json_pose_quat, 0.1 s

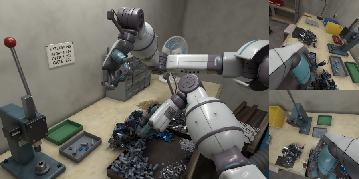R 781 -102 1071, -4 78 -63, 51 -52 -68, 24, tips 24 27 134, 25 89 135, 9 54 93. L 701 -101 887, 51 -52 -68, -52 -82 24, 0, tips 25 -46 133, 27 -71 135, 9 -56 78. Camera 882 465 1290, -25 -89 -38, -97 26 3
{"right": {"position": [0.781, -0.102, 1.071], "rotation": [0.422, -0.866, -0.249, -0.096], "gripper": 0.024, "thumb": [0.024, 0.027, 0.134], "index": [0.025, 0.089, 0.135], "middle": [0.009, 0.054, 0.093]}, "left": {"position": [0.701, -0.101, 0.887], "rotation": [0.214, 0.893, -0.211, 0.336], "gripper": 0.000, "thumb": [0.025, -0.046, 0.133], "index": [0.027, -0.071, 0.135], "middle": [0.009, -0.056, 0.078]}}

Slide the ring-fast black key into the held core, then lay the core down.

{"right": {"position": [0.782, -0.102, 1.071], "thumb": [0.024, 0.026, 0.134], "middle": [0.009, 0.054, 0.092]}, "left": {"position": [0.697, -0.099, 0.884], "rotation": [0.206, 0.897, -0.222, 0.322], "thumb": [0.026, -0.050, 0.131], "index": [0.028, -0.066, 0.133]}}
